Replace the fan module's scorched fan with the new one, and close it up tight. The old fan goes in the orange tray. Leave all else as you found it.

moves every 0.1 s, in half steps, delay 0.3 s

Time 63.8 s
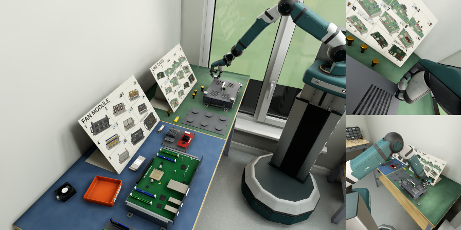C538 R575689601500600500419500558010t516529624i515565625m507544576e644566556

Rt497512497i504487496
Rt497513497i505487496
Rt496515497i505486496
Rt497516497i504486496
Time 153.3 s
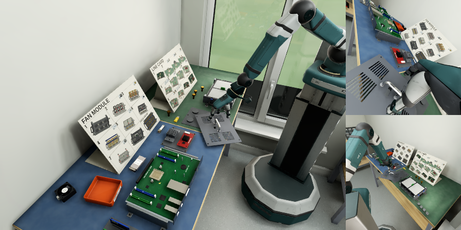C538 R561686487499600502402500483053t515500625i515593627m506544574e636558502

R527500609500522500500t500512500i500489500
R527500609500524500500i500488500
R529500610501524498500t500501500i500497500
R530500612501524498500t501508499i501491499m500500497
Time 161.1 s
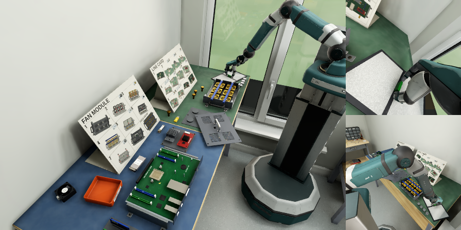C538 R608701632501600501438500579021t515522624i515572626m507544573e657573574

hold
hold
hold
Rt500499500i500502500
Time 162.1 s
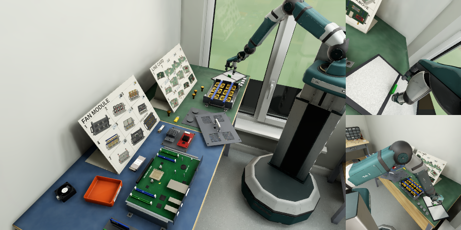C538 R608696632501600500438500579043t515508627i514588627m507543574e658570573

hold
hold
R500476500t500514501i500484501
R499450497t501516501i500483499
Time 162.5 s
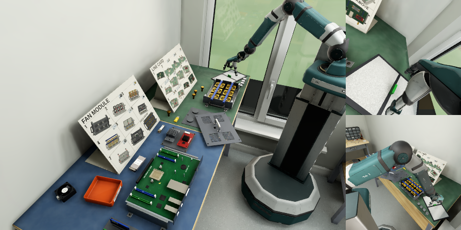C538 R608696632501600500438500579071t515488623i515606624m507543574e658570573

R497432479500498500500t500514499i500485496
R491426455500494500500t500509494i501486483
R484444428500490500500t500511486i500489484
R479470405498486499500t501510484i501491488
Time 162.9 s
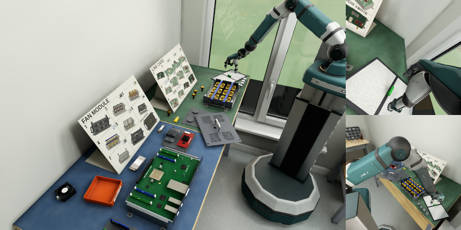C538 R608687630500600501438500578048t515503624i515588623m507543574e660562569

R475484397498484499500t501510488i501491497
R476488395498482499500t501511494i501495500
R475490392500482500500t501510498i501495500
R475490392500480500500t500504499i500495500
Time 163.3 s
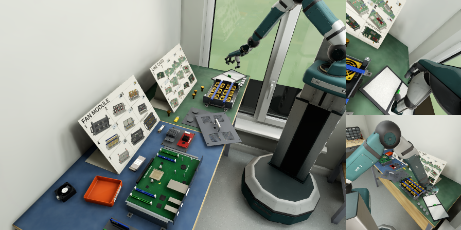C538 R604678612500600501430500572028t516516608i516574607m507543574e660552559

R476490395498480499500i500496500
R475490401498482499500t500499500
R480492421497486501500t500502500i500499500
R485494444497490501500t501504500
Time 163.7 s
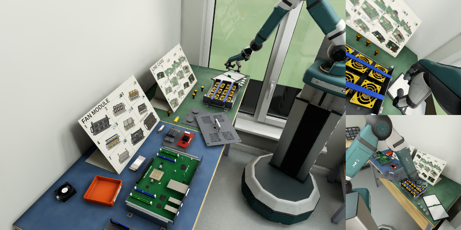C538 R600676589500600501420500561017t517524606i517568608m507543574e658546548

R491496469t500501499i500497499
R495500488500498500500t500502500i500499500
R497500496t500502499i500497499m500500499
Rt500502500i500501500m499500500
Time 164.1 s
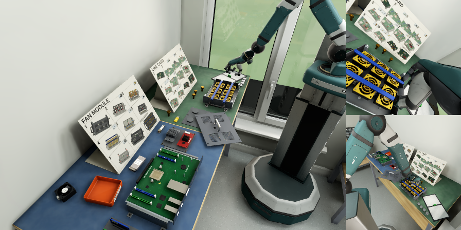C538 R597674577500600500416500554014t517526606i517566608m507543574e657543543

hold
Rt500500501m500500501
R497510492500498500500
R491526478500494500500
R483544461501490498500
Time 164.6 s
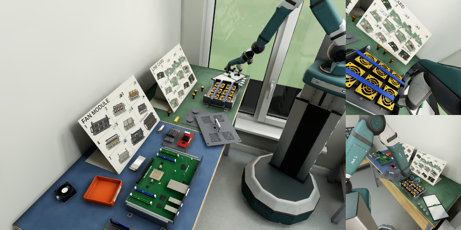C538 R596674576500600500416500554012t517528606i518566607m506543574e657543543

R477558447501486498500
R477570447502486501500
R484576459502490501500
R492566476500494500500
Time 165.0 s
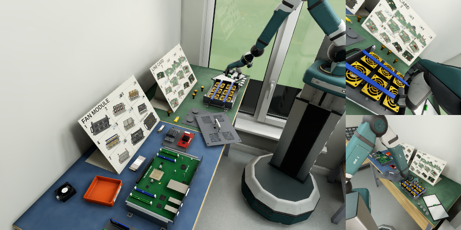C538 R594682570501600500413500549012t517528607i518566607m506543574e650549542

R496546489
R500530496
R500518500
R500510500
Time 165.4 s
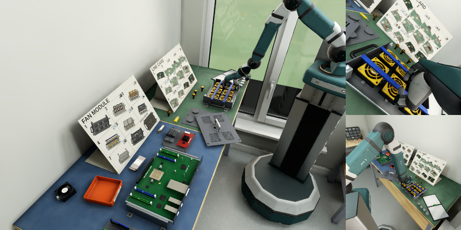C538 R591696563501600501410500543012t517528607i518566607m506543574e641560543

hold
hold
R500502500
R500504500i500500501
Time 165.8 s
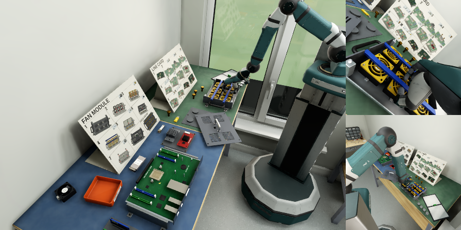C538 R591700563500600501410500543012t517528607i518566607m506543574e639562544

Rt501499500
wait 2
R501502498i499501501
R501500498t500505500i500496501
hold
Ri501495500
Rt500503500i501495500
Ri500495500
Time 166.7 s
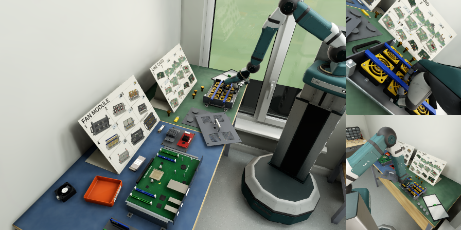C538 R591700563500600501410500543010t518529606i518564608m506543574e639562544

Ri500495500
Rt500502500i500495500
Rt500500499i500500499
Rt500502498i500498498m500500498
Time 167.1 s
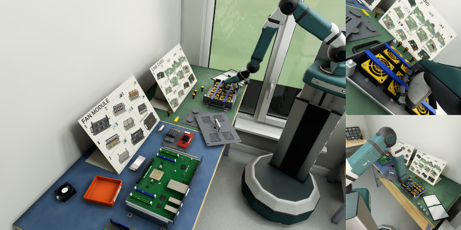C538 R591700563500600501410500543003t517533606i518558608m506543574e639562544

Rt501504497i501496497m500500497
R500498500m500500497
R500490500t501504498i501495498m500500497
R500480500m500500497
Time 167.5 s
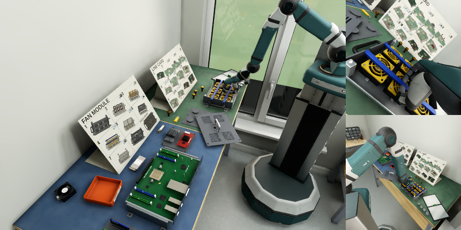C538 R591700563500600501410500543002t518534605i519557607m506543573e639562544

R502474501i501494498m500500497
R496470503m500500497
R477474511
R455482520t500504498m500500497
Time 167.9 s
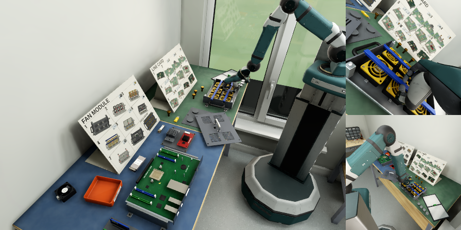C538 R591696563500600501410500543001t518534606i519557607m507544569e641559543

R442492527
R439498528m500500497
R439500528
R442500527
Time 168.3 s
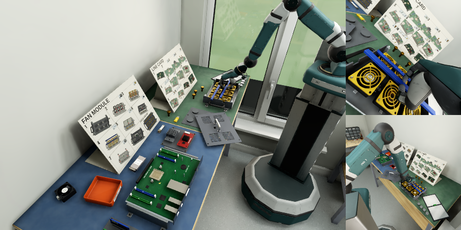C538 R583692567501600500410500543001t518534606i519557608m507544566e641559543

R454504522m500501498
R471510515
R486516506
R495518502
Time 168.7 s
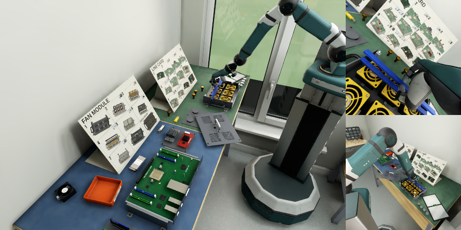C538 R571693573501600500410501543001t518534606i519557608m507544564e638564544

R500512500
hold
hold
Rt500503499i501496498
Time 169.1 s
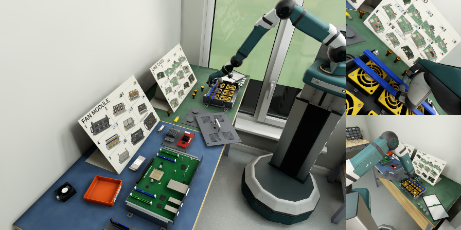C538 R569696573500600500410500543002t518534606i519557608m507545562e636567545

Rt500501499i500498499
Rt500499500i500501500
Rt500496500i499503500
Rt500494500i500505500
Rt499492501i499510500m500499505
R500500500t499496501i499507500m500498507
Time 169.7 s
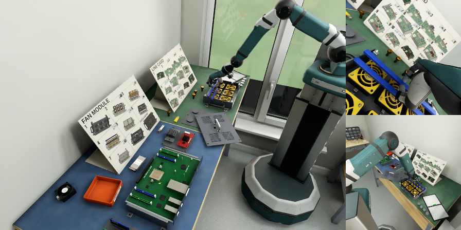C538 R569696573500600501410500543003t518534606i519558608m507545562e636567545

Ri499504500m500498508
R500498500t500501500m500500506
R503488499m500501505
R509476495
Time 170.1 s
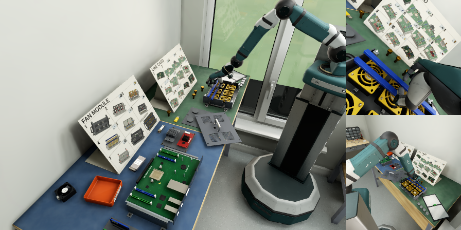C538 R569696573500600501410500543014t517526607i518567608m507543568e636568545

R525470485
R543470476
R553470473
R556470472
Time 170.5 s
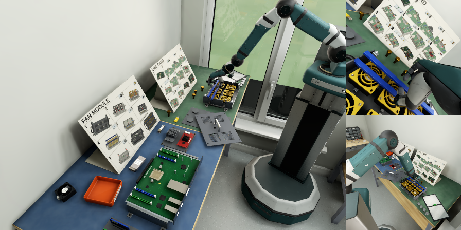C538 R570693573500600501410500543013t518527607i517567608m507543574e639563544

R546476478
R532484484
R515492492
R504498495
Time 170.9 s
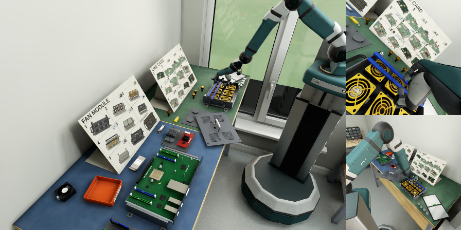C538 R582686567500600501410500543013t518527607i517567608m507543574e645554541

hold
hold
hold
Rt500497504i499504506
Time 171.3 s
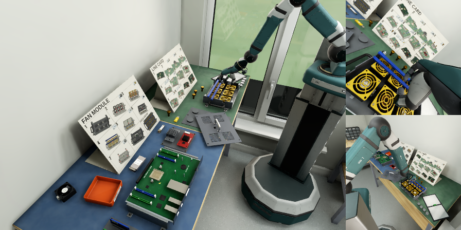C538 R585685565500600500409500543013t518527607i517567608m507543574e646552540

Rt500487514i497515515
Rt500473517i498529516
Rt499467512i500532509
Rt499474504i501522501
Rt498487499
Rt498494498i500502499
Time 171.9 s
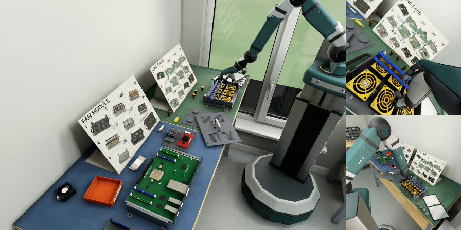C538 R585685565500600500409500543043t518509623i514590625m507543574e646552540

Rt499497499
R503500499t499506501i500495501
R512504495t500517501i500488500
R523508489502500501500
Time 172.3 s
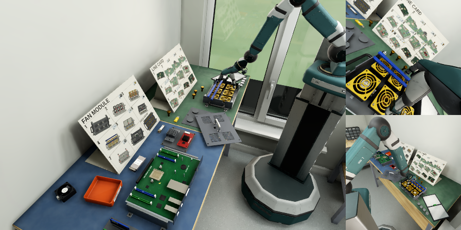C538 R585685565500600500409500543069t516489623i515602625m507543574e646552540

R526512488t500513500
R520516490i500499499
R514518494500500500500t500504500i500497500
R508520497t500507500i500492500m500500499
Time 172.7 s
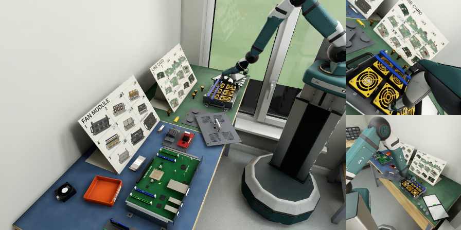C538 R588686564500600501409499542048t516504624i515590626m507543574e646552540

R504520497t499500500i500497500m500500501
R501518498t500498500
R500512500t500497500
hold
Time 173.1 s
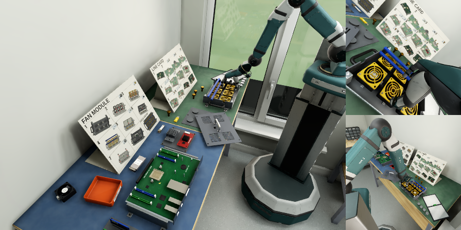C538 R591690563500600501409499542038t515511624i515585625m507544574e644555541

hold
hold
R503512499
R505524498
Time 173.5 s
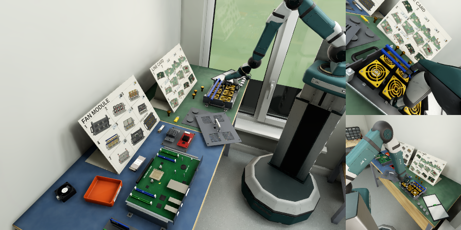C538 R591692563500600501409499542041t515508624i515586625m507543575e643556542

R503524499
R500520500
R500512500
hold
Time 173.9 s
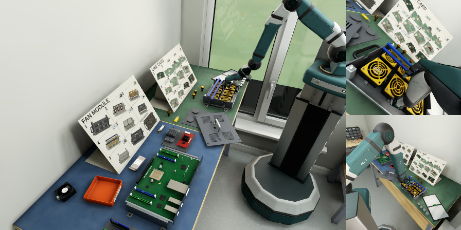C538 R591696562500600501409499542042t515508624i515586625m507543575e641559543

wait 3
R498498499t500505500i500495500
Rm500500499
hold
Ri500497500
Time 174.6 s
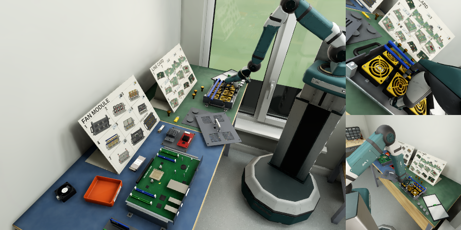C538 R591697562500600501409499542041t515508624i515586625m507543575e640560543

Rt500506500i500494500m500500497
hold
R500498500t500507500i500493500m500500497
R500492500m500500497
R500484500m500500497
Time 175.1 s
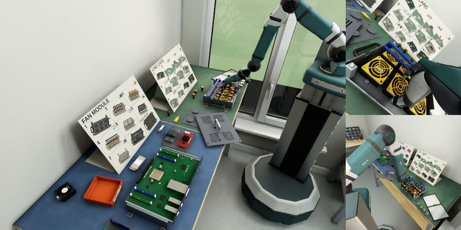C538 R591697562500600501409499542037t515511624i515583625m507544572e640560543

R500472500i501493500m500500497
R496460498
R482450487500496500500m500500497
R462448473500490500500
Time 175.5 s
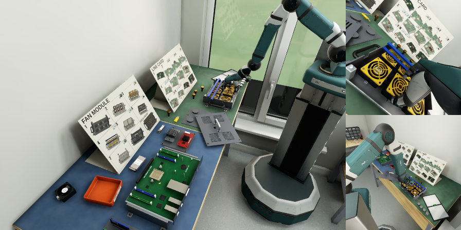C538 R591694562500600501409499542037t515511625i515582625m507544568e642557542

R436466458500486500500
R415488445500482500500t501507500m500501498
R409500440500480500500
R408500437500482500500
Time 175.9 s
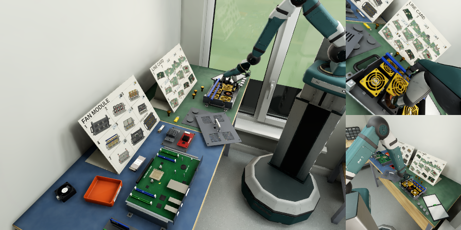C538 R583684557499600501407499536037t515511625i515582626m507544566e645551536

R409500436499484502500
R411500437499484502500
R411498437499484502500
R409500436499486502500
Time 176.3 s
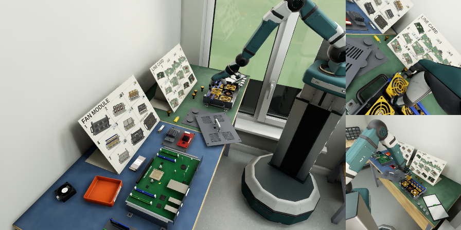C538 R563684544500600501403499523037t515511625i515582626m507545564e638557529

R410504438499486502500
R417514442499488502500
R441546458499492502500
R468576475
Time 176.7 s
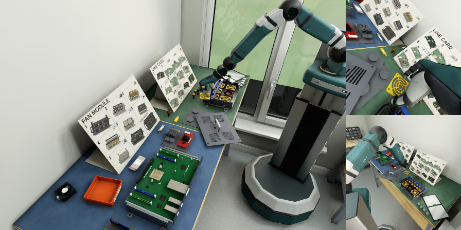C538 R543684531500600501401499512037t515511625i515582626m507545564e630566523

R486576491499498502500
R499560497
R503540499
R500524500
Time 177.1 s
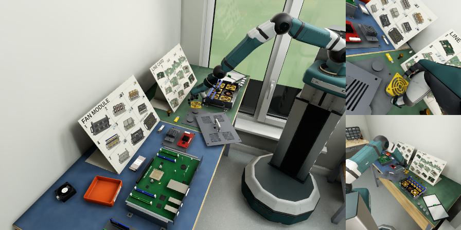C538 R534697525500600501400500508037t515511625i515582626m507545564e624581520

hold
R502504501
hold
hold
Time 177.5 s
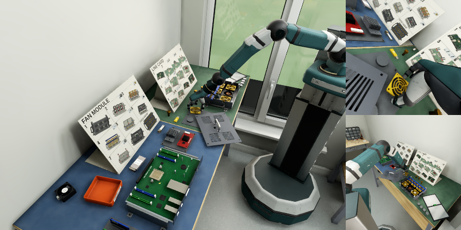C538 R534703525499600501400499508037t515511625i515582626m507545564e622585520

R500500500500500500500t500505500i500495500
Rt500502500i500498500
Rt500499500i500501500
Rt500497500i500503500
Rt500495500i500505500
Rt500494500i500506500m500499504
Rt500496500i500504500m500500506
Ri500501500m500500506
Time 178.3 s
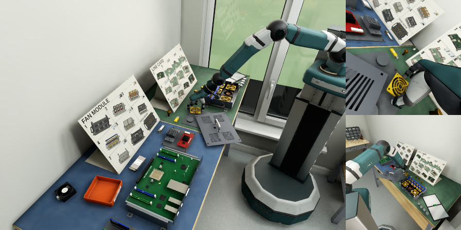C538 R534704525499600501400499508041t515509625i515585626m507545564e622585520

R500496500m500500506
R500478500
R502454501t500503500i500497500m500499503
R508430506
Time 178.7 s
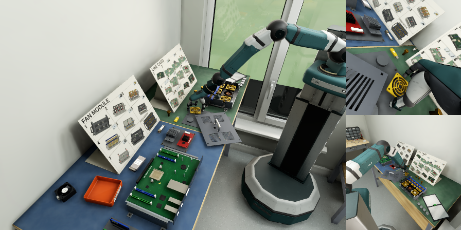C538 R534703525499600501400499508047t515504625i515589626m507544571e622585520

R520422514500502500500
R545440531500506500500i500498500
R570466548500510500500t500505500i500494500m500500497
R582486555499512497500t500499500i500499500m499500500
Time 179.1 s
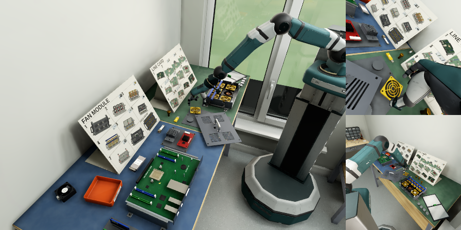C538 R537690526498600501400498509043t515507625i515586626m507543574e626574520

R586496557499514497500t500504500i500495500m500500499
R586500557500514500500t500499500i500503500m500500502
R585502559500514500500
R586502562501514498500
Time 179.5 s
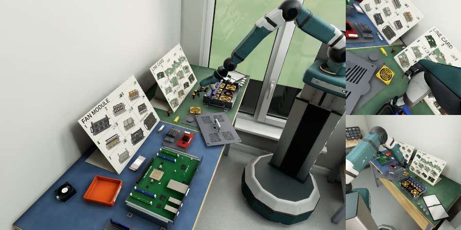C538 R553685537499600501402499518039t515509625i515583626m506543573e634562526

R586500562501516498500
R587500560499518497500
R585502559499518497500
R578512556501516498500
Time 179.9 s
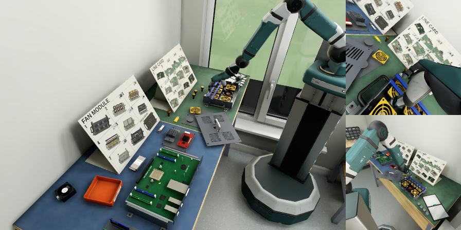C538 R572685550498600501404498529041t515509625i515585626m506543574e640555532

R568524548500514500500
R542534532500510500500
R515536514
R502524505
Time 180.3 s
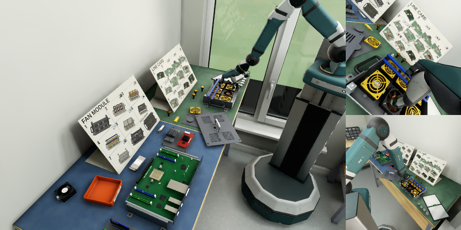C538 R589688561499600501409499541041t515509625i515585626m506543574e645553539

R501508503
hold
hold
R502512501
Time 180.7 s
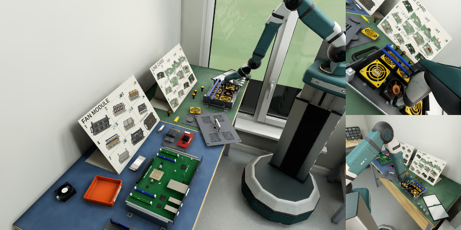C538 R591693562499600501409499542041t515508625i515585626m506543574e642557542

R504522500500500500500
R504522500
R502518501
R500516500
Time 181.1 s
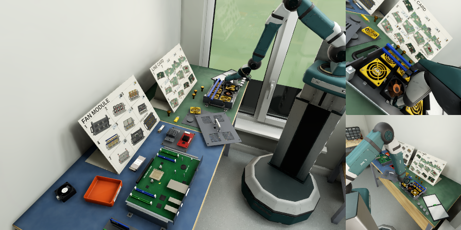C538 R591695563499600501409499542041t515508625i515585626m506543574e641558542

R500514500
R500508500
hold
hold
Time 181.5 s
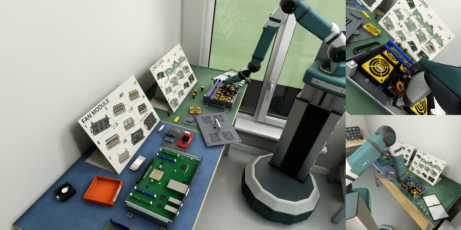C538 R591699563499600501409499542041t515508625i515585626m506543574e640561543

R498500499t500503500i500496500
R498498499
R498498499i500496500
Rt500503500i500501500
Rt500505500i500494500
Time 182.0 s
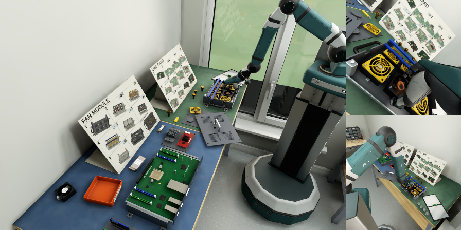C538 R591699563499600501409499542039t515510625i515584626m506543574e639562543

Rt501519498i501481498m500500497
Rt502531494i503468493
R500498500t503534492i504465491m500500497
R500492500t503536491i504464490m500500497
R500486500i504464490m500500497
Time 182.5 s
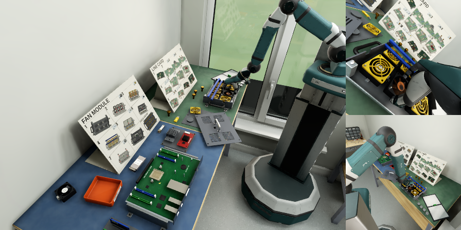C538 R591699562499600501409499542035t515512625i515581626m506543572e639562543

R500478500m500500497
R500476500m500500497
R500464500
R500444500t503536490m500500497
